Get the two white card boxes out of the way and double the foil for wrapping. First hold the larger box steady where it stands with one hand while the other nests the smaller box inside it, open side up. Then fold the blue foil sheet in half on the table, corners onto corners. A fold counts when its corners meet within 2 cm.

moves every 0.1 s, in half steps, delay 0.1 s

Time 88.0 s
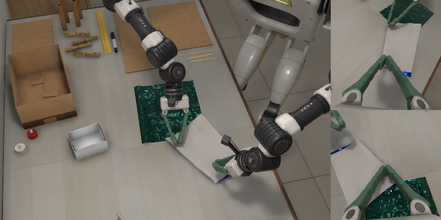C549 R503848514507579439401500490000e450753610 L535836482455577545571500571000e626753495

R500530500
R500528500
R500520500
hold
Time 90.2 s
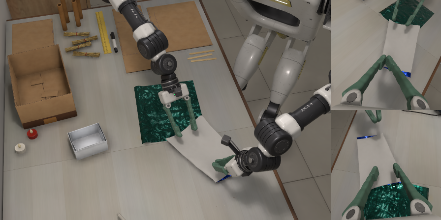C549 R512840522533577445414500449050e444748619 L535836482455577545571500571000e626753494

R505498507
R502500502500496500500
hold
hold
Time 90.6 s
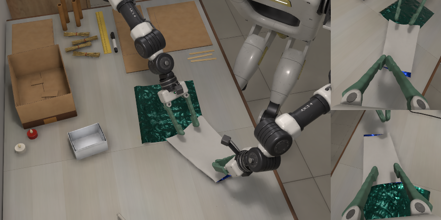C549 R513839524538576448419500441050e443748621 L535836482455577545571500571000e626753494

hold
R504508501500498500514
R510516500500496500530
R514528501500496500500e507512487
R514536501500496500500e507516487
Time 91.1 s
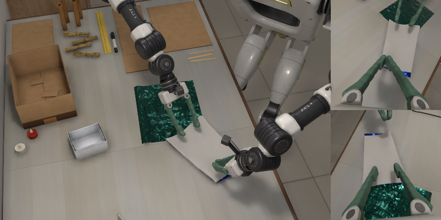C549 R514840524538576448420500440051e444749620 L535836482455577545571500571000e626753494

R508542500e507524489
R502546500
R500544500
R502538500
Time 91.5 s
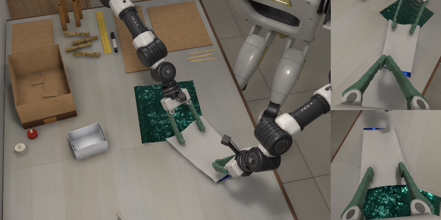C549 R516850524540577449421500439080e445754617 L535836482455577545571500571000e626753495

R500522500
R500512502502500500493
R498512502
R496512499502500502490
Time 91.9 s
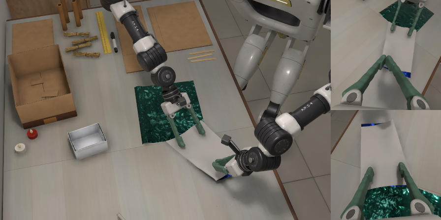C549 R516853524540576449421500439080e446757617 L535836482455577545571500571000e626753495

R494512499
R492512498500500500490
R490512498
R490512498502500502492
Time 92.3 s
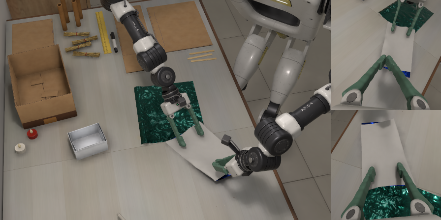C549 R516853523540576449421501438066e446757617 L535836482455577545571500571000e626753495

R491512496
R493512496502502500494
R492512498
R492512498500500502493
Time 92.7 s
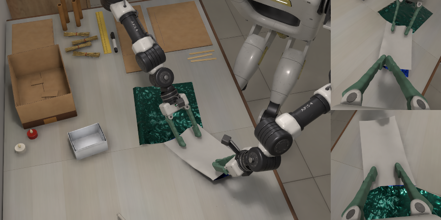C549 R515853522540576449421501439056e446757617 L535836482455577545571500571000e626753495

R492512498
R492512498
hold
R496512499502500502509
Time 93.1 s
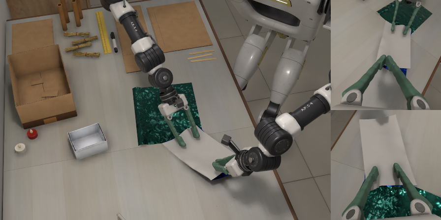C549 R514853522540576449421500438049e446757617 L535836482455577545571500571000e626753495

R498512502
R501512504502500500516
R507512508
R508510510502500502505
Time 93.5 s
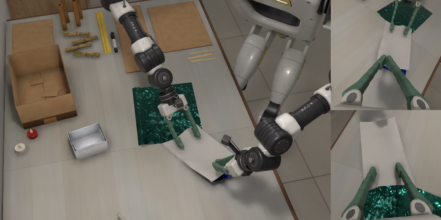C549 R513853522540576449421500439063e446757617 L535836482455577545571500571000e626753495

R508504510502500500500
R507496508502500500504
R505482505500500500500
R504466501500500500504
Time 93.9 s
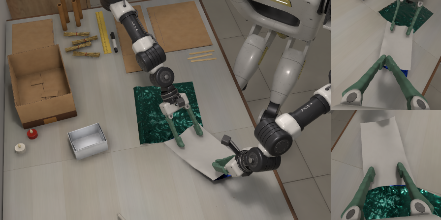C549 R515853523540577450421501439073e446757617 L535836482455577545571500571000e626753495

R503452503500500500500e498462502
R503446503500500500503e497460503
R502454502
R502466502
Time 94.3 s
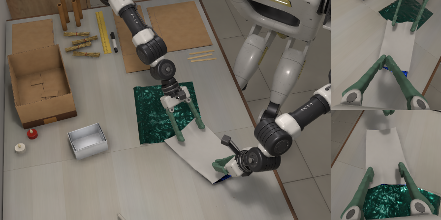C549 R516845524540577449421500439079e445750618 L535836482455577545571500571000e626753494

R502482502
hold
R500498498
hold
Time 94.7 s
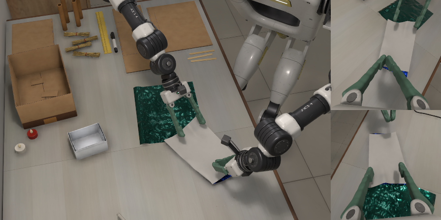C549 R516839524540577449421500439080e444747619 L535836482455577545571500571000e626753494

hold
hold
hold
hold
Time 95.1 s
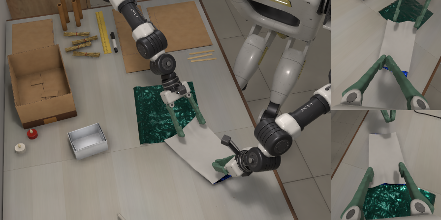C549 R516839524540577449421500439080e444747619 L535836482455577545571500571000e626753494

hold
R499502504500500500487
R498502508500500500466
R497502512
R497502514500500500460
R495502513500500500462
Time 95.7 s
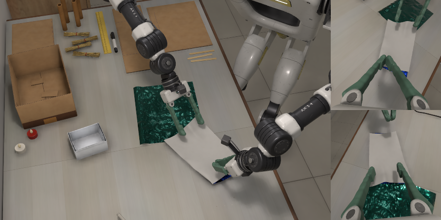C549 R516839525540577449421500439063e444747620 L535836482455577545571500571000e626753494

R495504513500500500460
R497504514500500500473
R497508514500500500480
R500518510
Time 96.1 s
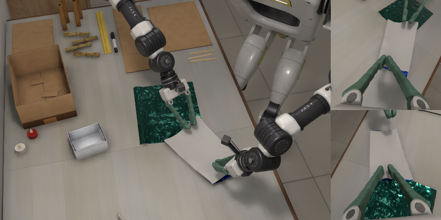C549 R515840528540577449421500439006e443748622 L535836482455577545571500571000e626753494

R504528509
R504534511
R504538511
R504538511e503520497
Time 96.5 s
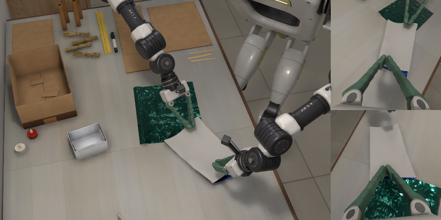C549 R515845531540577449421500439000e442751623 L535836482455577545571500571000e626753494

R505534507
R501530504
R501528504
R500516502
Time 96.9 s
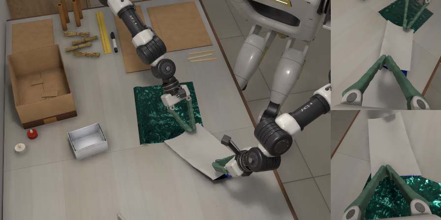C549 R516853532540577449421501439000e443756623 L535836482455577545571500571000e626753495

hold
hold
hold
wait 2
R500478502
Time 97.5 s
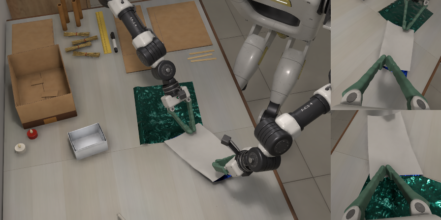C549 R516854532540576449421500439000e443757623 L535836482455577545571500571000e626753495

R502448498
R512430484
R523432472e512452476
R531452460
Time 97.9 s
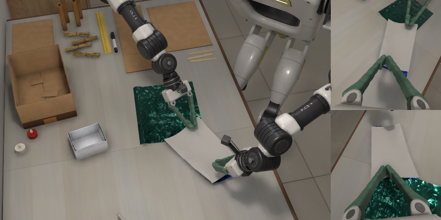C549 R518843531540576449421500439000e442752623 L535836482455577545571500571000e626753495

R534474458
R522490474
hold
hold
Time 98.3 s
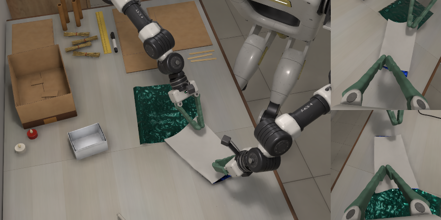C549 R523838524540577450421501439000e447747615 L535836482455577545571500571000e626753495

hold
hold
hold
hold
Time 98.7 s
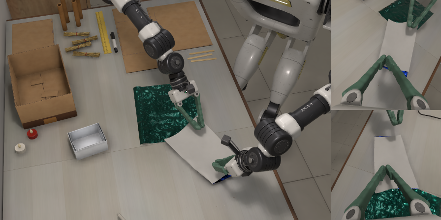C549 R523838524540577449421500439000e447747615 L535836482455577545571500571000e626753494

R500500500
hold
hold
hold
hold
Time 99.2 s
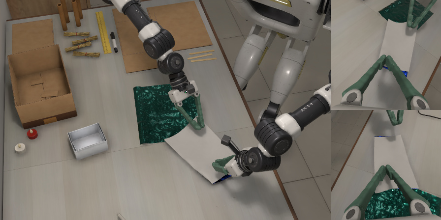C549 R523838524540577449421500439000e447747615 L535836482455577545571500571000e626753494

R499498504501504496500 L503498507506494501500
R498494508502510490510 L507496514514484503500
R497492512503514484507 L514494520520478502500
R497490514504516480508 L515490524522474503500
R497490516503518478500 L515488524524472503500
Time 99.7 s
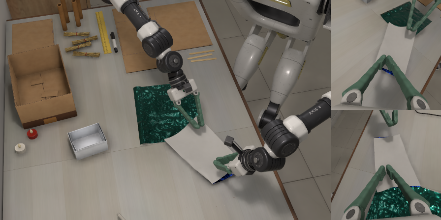C549 R522837526541575448417506444008e445749618 L536835485449572547563494577000e634757493

R497490516503520478504 L515490524526470504500
R496490518505520479500 L515492526526470504500
R495490515505520479500 L515492526526472504500
R494492517503520478500 L515492526526472504500
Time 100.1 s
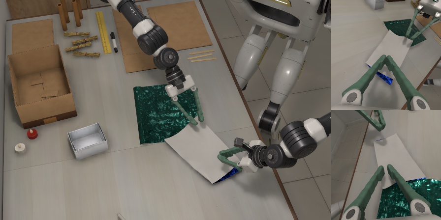C549 R522835529545570444413520455010e441753626 L539833489439564547548483586000e651766493

R494494517503520478504 L515496526524472503500
R497494516505520479500e489512532 L515496526523470505500
R497494516505520479500 L515498526525470506500
R494496517502520480500 L515500526526472504500
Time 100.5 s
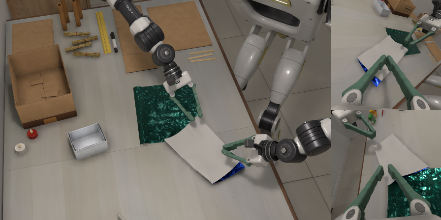C549 R521833533547564439412537471014e438757634 L542832496427554542526466590000e667776496

R492498517502520480500 L512500527526472504500
R492500517503520478500 L510500527525470506500
R492500517505520479500 L512502527523470505500
R494500517505518479500 L513502525524472503500
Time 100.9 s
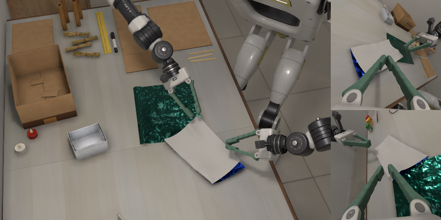C549 R519833536546558433415551486014e436761642 L545832502417544534508449586000e680784502

R493502515503520478500 L513502525526472504500
R492506517503520478500 L512504527526472504500
R492506517503520478503 L512504527523470505500
R492504517503520478500 L513504525523470505500
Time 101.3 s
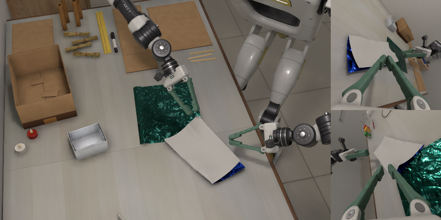C549 R518833540545553428423564499014e435766650 L548832507410538523492434575000e691790509

R492504517503520478500 L513504525524472503500
R493506515505520479500 L513504525524472503500
R493508513505520479500e499514524 L513504525526470504500
R493510513502520480500e502516521 L511506523526470504500
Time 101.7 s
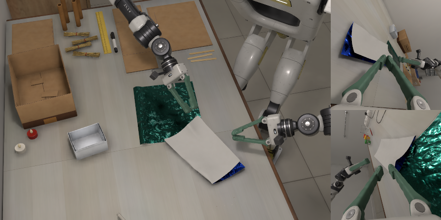C549 R516834543542548423436576512017e435771657 L551833513406533509479422559000e698794516

R493510513502520480506 L509508523523472505510
R493512511505520479500 L506510520523472505508
R494512507503520478505 L504514517524470503509
R495514505503520478500 L501516513524470503500
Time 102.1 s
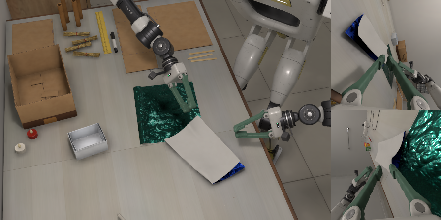C549 R514836546538545419451584523023e435774661 L553835517405530494470412538010e703799522

R497516503503520478507 L500520510524470503508
R498516502503520478500 L494522507524470503500
R498518500504520480506 L493526503524472503510
R498520500504520480500 L490528500524472503500
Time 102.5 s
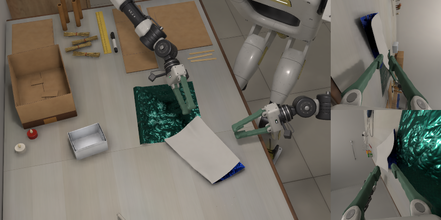C549 R514840547532541415470590532035e437780664 L553839520407530478467407514018e702808529

R500520500502518480504 L490530498522472503507
R498514500502514484500 L492524498518476502500
R498510500502510490500 L494518499514482501500
R500504500501506496500 L496510499508490500500
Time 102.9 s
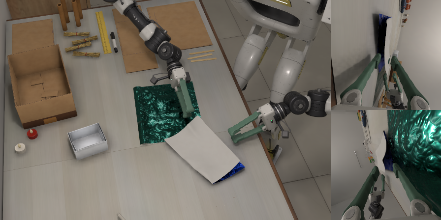C549 R513843547527539412485592537045e439786664 L551844520411533467468406494033e697818537

hold
hold
hold
hold
hold
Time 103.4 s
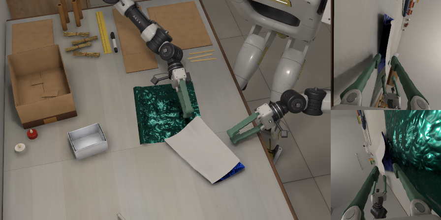C549 R513844547525539411489592538045e440787664 L550846519413534464468406487033e695820538

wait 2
R505500487 L485502493
R510502474 L471502485
R511502468e504504462 L463502482
R511502468 L465502482
R511502468 L467500484
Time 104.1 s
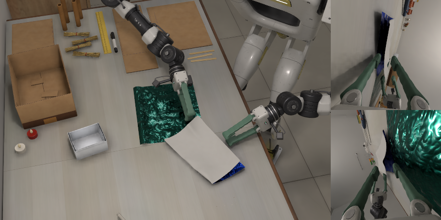C549 R515844542525539411489592537045e440788659 L545846517413534463468406487033e690822537

R511502470 L469500483
R510502472 L474506486
R510502474 L480512489
R506502483 L489514495
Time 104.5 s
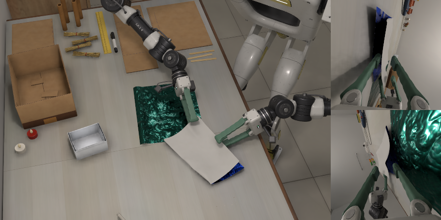C549 R517845535525539411489592537045e442790652 L539847513413534463468406487033e684824535

R503500495 L496514499
L500510500
hold
L500504500
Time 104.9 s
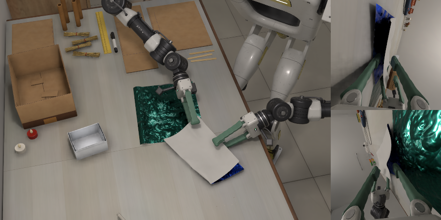C549 R518845533525539411489592537045e442791650 L537849513413534464469406487032e682825536

R500500500500500500484
R500502500
hold
hold
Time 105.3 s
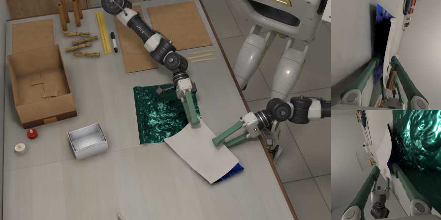C549 R518845533525539411489592537038e442791650 L537849513413534464469406487032e682825536

R500500500500500498485
hold
R498502500500500500500
hold
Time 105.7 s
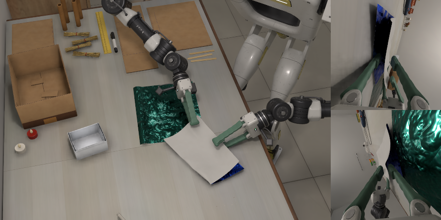C549 R518845533525539411490592538014e442791650 L537849513413534464469406487032e682825536

hold
R500500500500500500487
hold
hold
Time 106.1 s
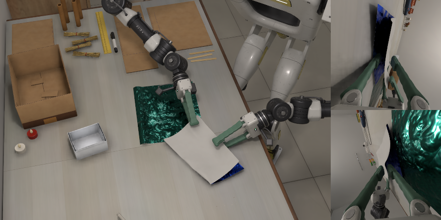C549 R518845533525539411490592538006e442791650 L537849513413534464469406487032e682825536

R500502500
hold
hold
hold
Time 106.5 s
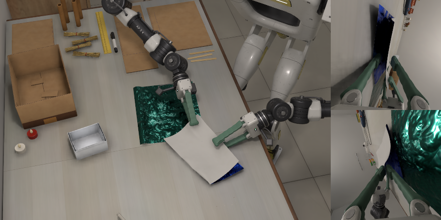C549 R518845533525539411490592538001e443791650 L537849513413534464469406487032e682825536

hold
hold
hold
hold
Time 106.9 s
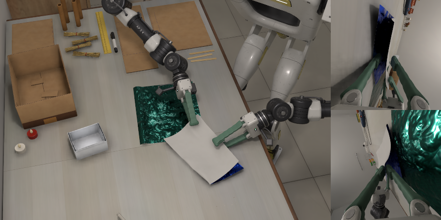C549 R518845533525539411490592538001e443791650 L537849513413534464469406487032e682825536

hold
hold
hold
hold
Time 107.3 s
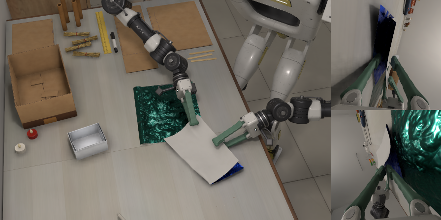C549 R518845533525539411490592538001e443791650 L537849513413534464469406487032e682825536

hold
hold
hold
hold
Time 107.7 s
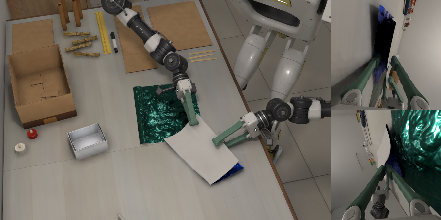C549 R518845533525539411490592538001e443791650 L537849513413534464469406487032e682825536

hold
hold
hold
hold
